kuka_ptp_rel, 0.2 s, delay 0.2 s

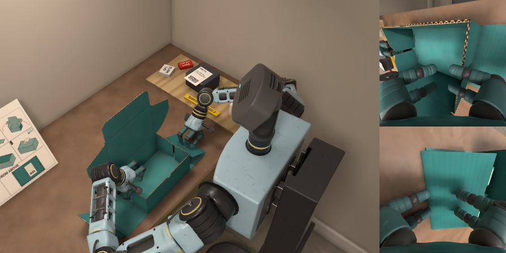R joints 23 59 -45 99 90 -63 -69, 420 -215 13, 2 55 -83, 4 83 55, 40, tips 18 -28 112, 19 28 112, -19 28 112, -19 -28 112. L joints 47 50 -62 107 87 -66 -48, 434 88 98, -1 -56 -83, 4 83 -56, 17, tips 18 17 109, 19 -17 109, -19 -17 109, -19 17 109. Torso joints 703. Base. Camera -175 670 1311, 37 -56 -74, -82 -57 2

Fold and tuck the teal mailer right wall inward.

R: PTP_REL {A1 -1.54, A2 0.61, A3 2.32, A4 -0.74, A5 6.39, A6 -0.70, A7 -3.92}
R: GRIP(42.3)
L: PTP_REL {A1 -0.01, A2 0.08, A3 0.03, A4 0.08, A5 0.04, A6 0.00, A7 0.00}
L: GRIP(21.0)
